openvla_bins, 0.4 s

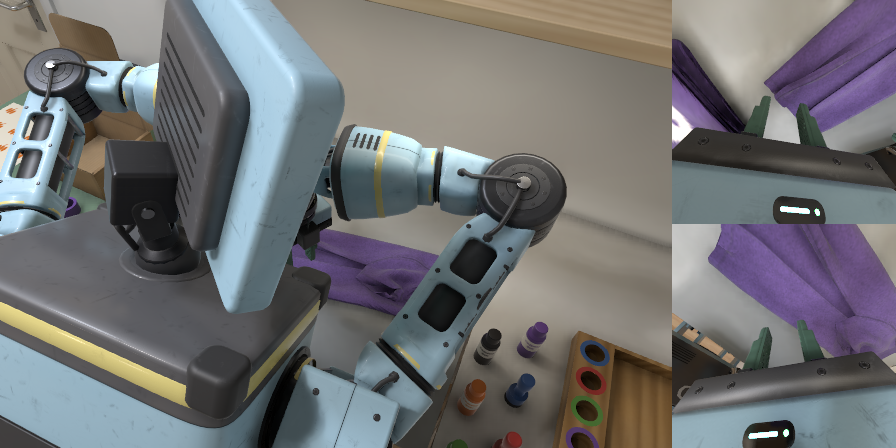R -66 62 815, -1 67 74, 80 -44 41, 37. L -149 -41 923, -1 68 74, 39 68 -62, 37. Base. Camera 743, 2 -67 -74

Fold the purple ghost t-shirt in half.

93 128 141 127 162 166 94 132 129 137 128 93 90 94 128 128 128
